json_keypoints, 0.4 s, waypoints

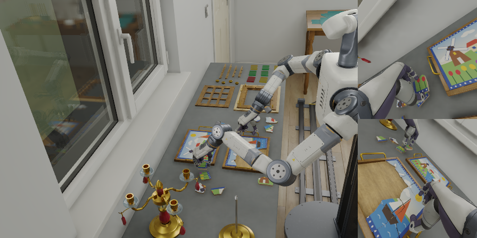R 438 -159 48, -4 11 -99, 94 33 -1, 37, tips 15 11 113, 15 83 114, 6 43 73, -10 41 63, -22 39 56. L 650 94 56, -4 0 -100, -100 -4 4, 25, tips 15 -20 125, 15 -74 125, 6 -45 63, -10 -43 56, -22 -42 51. Base. Camera 473 1370 1126, 17 -83 -53, -98 -15 -9
{"right": {"points": [443.5, -171.7, 166.9, 411.2, -168.3, 47.9, 465.5, -149.5, 47.6], "thumb": [14.7, 10.7, 113.4], "index": [15.1, 83.0, 114.4], "middle": [6.4, 43.3, 72.9], "ring": [-9.8, 40.7, 63.4], "little": [-21.6, 39.1, 56.4]}, "left": {"points": [654.6, 94.8, 175.9, 627.8, 93.4, 56.9, 672.3, 95.4, 55.2], "thumb": [15.1, -19.6, 124.8], "index": [15.4, -73.8, 125.5], "middle": [6.3, -44.7, 62.9], "ring": [-10.0, -43.2, 55.6], "little": [-21.9, -41.8, 51.2]}, "base": [0.0, 0.0, 0.000]}

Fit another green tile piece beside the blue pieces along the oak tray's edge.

{"right": {"points": [499.9, -226.1, 169.0, 473.7, -240.2, 49.3, 513.6, -199.3, 49.4], "thumb": [14.6, 10.7, 113.4], "index": [15.5, 83.0, 114.6], "middle": [6.4, 43.3, 73.3], "ring": [-9.9, 39.9, 65.5], "little": [-21.6, 39.1, 59.4]}, "left": {"points": [583.0, 82.1, 183.8, 558.0, 81.1, 65.5, 587.1, 81.9, 63.0], "thumb": [15.8, -31.5, 122.9], "index": [16.9, -61.3, 123.3], "middle": [6.3, -44.5, 63.3], "ring": [-10.2, -43.5, 55.3], "little": [-21.4, -41.2, 52.0]}, "base": [-0.1, -0.1, 0.000]}
